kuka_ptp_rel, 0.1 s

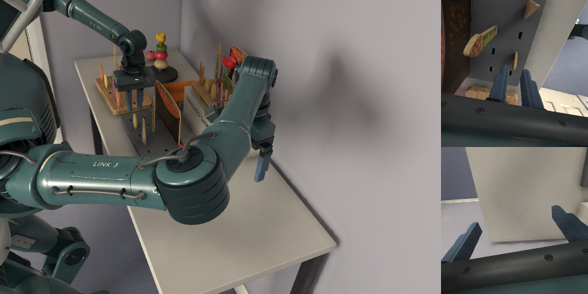R joints 121 54 -110 96 -72 93 -141, 468 -293 240, 0 0 -100, 0 100 0, 110. L joints 107 45 -114 110 -82 76 -35, 430 191 106, -1 1 -100, -99 10 1, 20. Torso joints 354. Base. Camera 15 -776 783, 49 61 -62, 82 -56 10

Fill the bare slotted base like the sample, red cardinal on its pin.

L: PTP_REL {A1 -0.02, A2 0.01, A3 0.00, A4 0.07, A5 -0.03, A6 -0.03, A7 0.07}
